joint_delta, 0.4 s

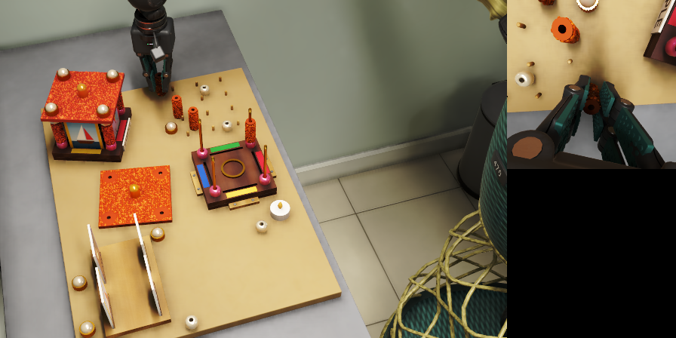R joints 127 50 32 94 -66 -62 -54, 771 -441 67, 0 1 -100, 99 -17 0, 16. Torso joints 596. Camera 691 693 1077, -7 -64 -76, -99 11 0

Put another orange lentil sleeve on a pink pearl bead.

R545491508535513470534493
